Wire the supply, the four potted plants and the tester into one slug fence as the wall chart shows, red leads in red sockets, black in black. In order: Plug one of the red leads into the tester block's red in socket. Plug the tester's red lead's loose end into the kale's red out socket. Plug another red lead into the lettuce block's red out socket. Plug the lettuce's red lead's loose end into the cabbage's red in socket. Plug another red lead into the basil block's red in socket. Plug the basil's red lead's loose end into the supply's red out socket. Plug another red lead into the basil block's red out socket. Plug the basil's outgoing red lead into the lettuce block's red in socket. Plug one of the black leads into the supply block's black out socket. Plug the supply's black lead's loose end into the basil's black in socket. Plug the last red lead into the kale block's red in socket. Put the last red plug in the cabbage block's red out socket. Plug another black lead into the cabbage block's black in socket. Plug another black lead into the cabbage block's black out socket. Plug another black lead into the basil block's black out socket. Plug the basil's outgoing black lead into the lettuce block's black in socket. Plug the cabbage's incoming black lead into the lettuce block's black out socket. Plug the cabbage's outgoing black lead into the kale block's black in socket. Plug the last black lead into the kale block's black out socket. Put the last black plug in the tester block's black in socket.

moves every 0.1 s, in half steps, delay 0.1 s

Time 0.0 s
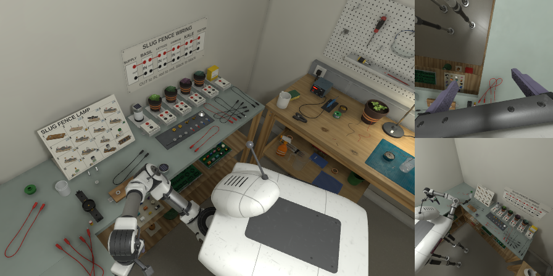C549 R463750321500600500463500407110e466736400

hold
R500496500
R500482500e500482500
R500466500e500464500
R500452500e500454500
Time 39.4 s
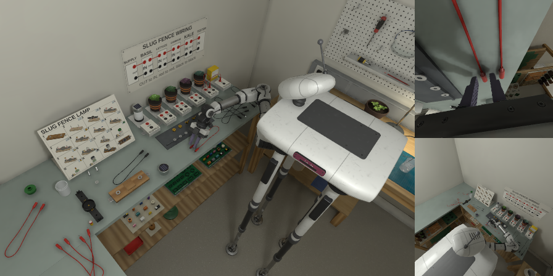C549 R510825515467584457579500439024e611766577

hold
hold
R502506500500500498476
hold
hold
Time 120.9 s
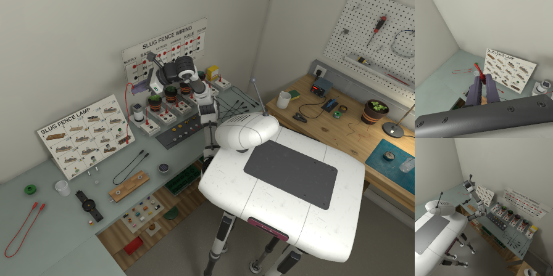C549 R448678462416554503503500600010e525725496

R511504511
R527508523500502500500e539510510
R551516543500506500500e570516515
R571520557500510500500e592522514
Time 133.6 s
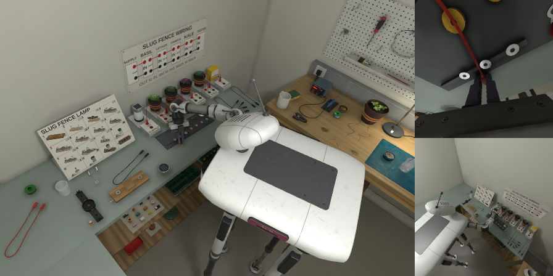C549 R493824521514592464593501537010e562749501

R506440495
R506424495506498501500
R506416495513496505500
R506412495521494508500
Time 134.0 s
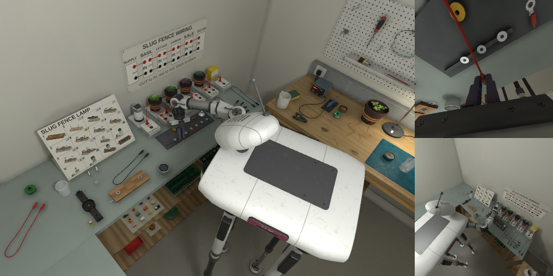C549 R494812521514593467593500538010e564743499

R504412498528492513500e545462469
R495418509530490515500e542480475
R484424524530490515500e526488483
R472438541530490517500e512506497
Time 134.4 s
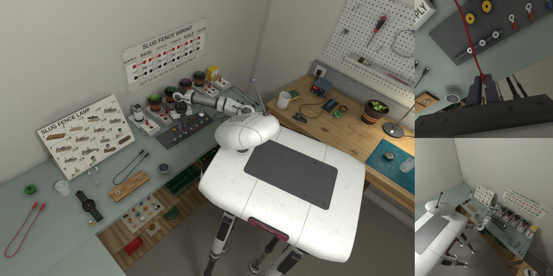C549 R494794521506599487590500544010e572734493

R462456554532490517500e501516506
R457472563532490519500
R451482568530490519500
R451488568530488519500
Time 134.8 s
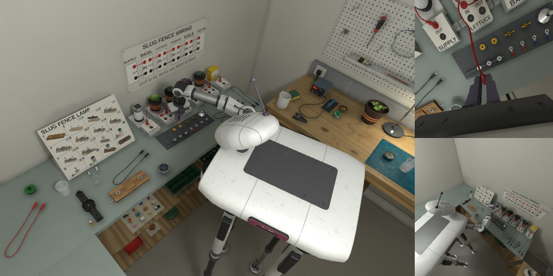C549 R486785533494599509586500550010e573735493

R451490568530490519500
R451490568530490521500
R451490568531490523500
R451490568531490523500
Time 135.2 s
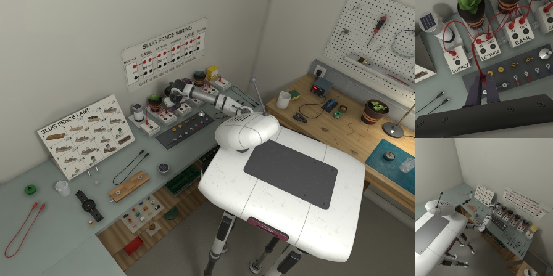C549 R476782547480593529582500557010e571737495

R451490570529488523500
R451496568529488523500
R453504567529490523500
R456522561527490525500
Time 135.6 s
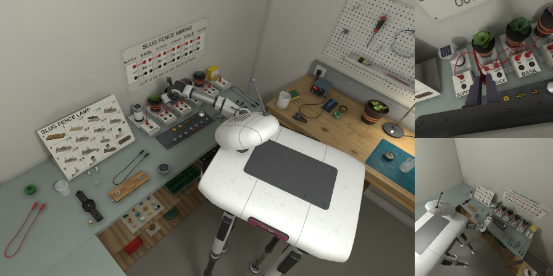C549 R466781562463581545577500563010e569743497

R463546550527490525500
R478568535527490525500
R488580517527490525500
R496584504520492522500
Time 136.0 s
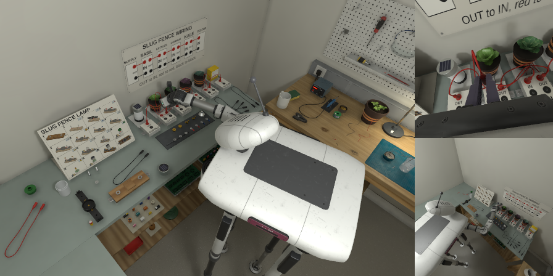C549 R460791571447563556573500569010e571756499

R498582496511494513500
R500570496505496506500
R500550498
R502528500
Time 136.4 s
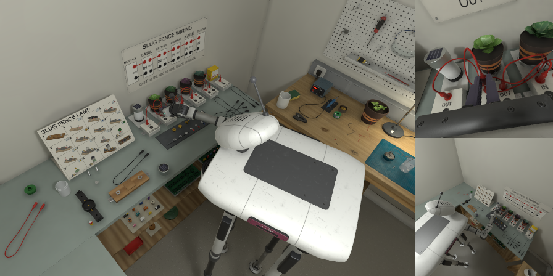C549 R460806571440554559570500572010e576773497

hold
R500504500
hold
hold
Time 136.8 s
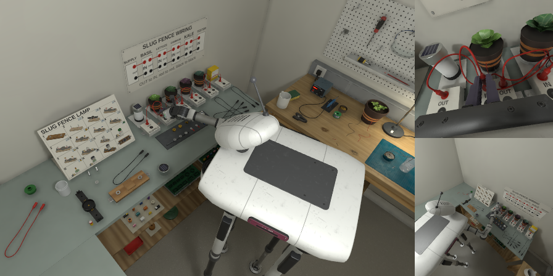C549 R460809571440554559570500572010e576775497

hold
R499506494498500498500
R499514490498500496500
R497516490498500496500
R498512496
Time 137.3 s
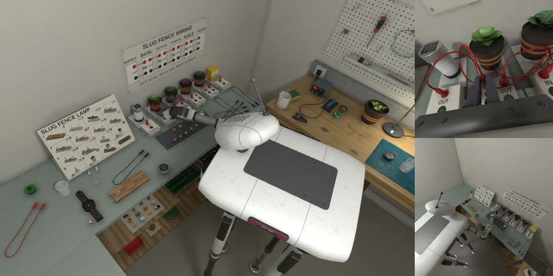C549 R460810570441556558570500571010e576775497

R500506500
R500502502
R497500510
R496500521
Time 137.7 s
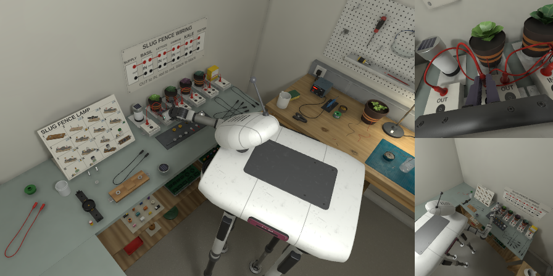C549 R459812570441556558570500571010e575776497

R494500523
R496500519
R497500512
hold
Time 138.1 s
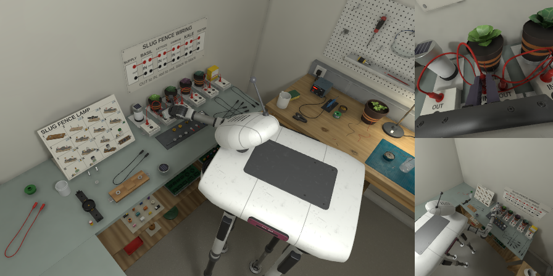C549 R458812574441556558570500572010e573775498

R502494496e504488500
R503488490
R504486485
R506488485
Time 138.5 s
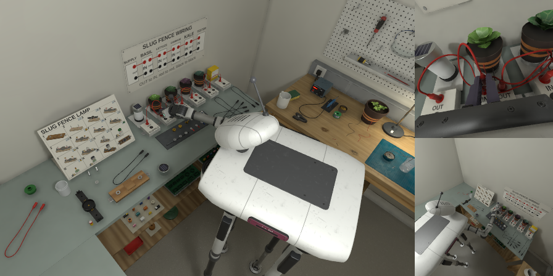C549 R459811574441556558570500571010e573774498

hold
hold
R500500500
hold
R500500500
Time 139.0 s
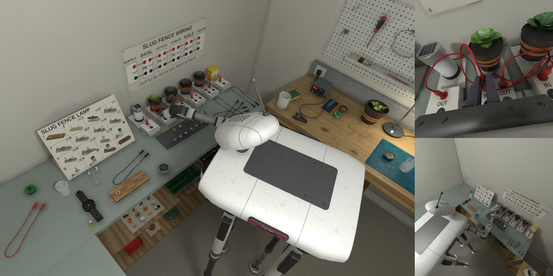C549 R460809572441556558570500571010e575773498

R497504506
R493510513502500502500
R493514511
R498514504
R502510500
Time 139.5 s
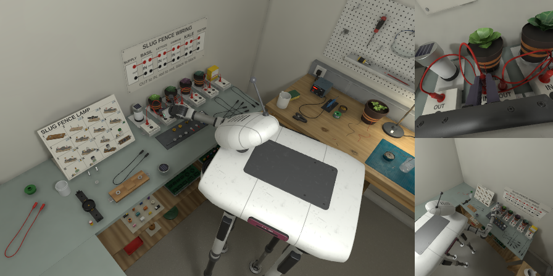C549 R459811574441555558570500572010e574775498

R506504495
R511500489
R516498482
R516500476
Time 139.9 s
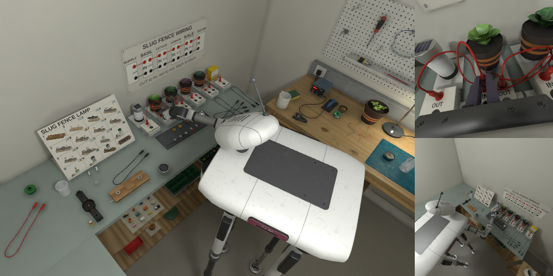C549 R460812573441555558570500571010e575776497

R513500470
R509500471
R507500473
R504500481
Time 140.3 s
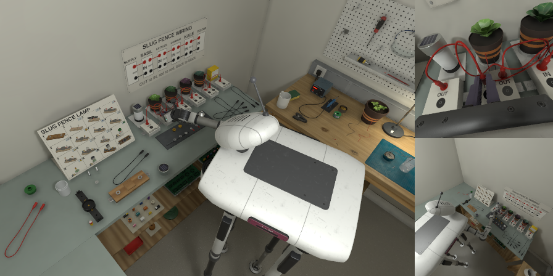C549 R462812567441555558570500571010e579777495

R501500492
R500492502
R497486510
R485486530
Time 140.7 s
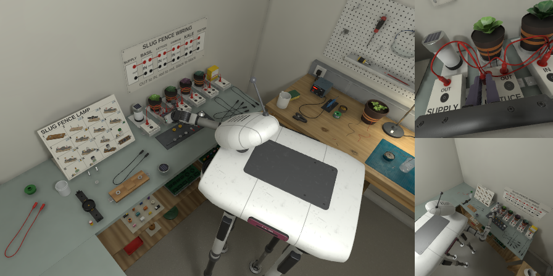C549 R463811565441555558570500571010e580778494

R477490545e466480520
R481496532e473484515
R493498511
hold
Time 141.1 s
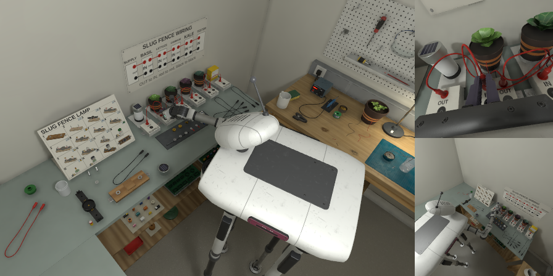C549 R460809571441556558570500572010e575774497

hold
R497506510
R494510519
R494512515
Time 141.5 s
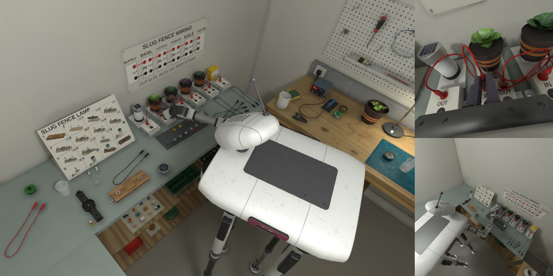C549 R459809572441555558570500571010e575774497

R496512504
R500512502
R502510500
R500506500
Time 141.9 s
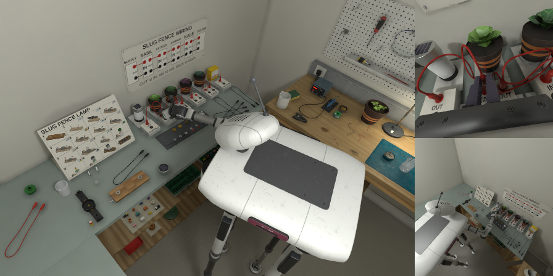C549 R459812574440555558570500572010e573776498

hold
hold
R500502500
R500504500
R500506500
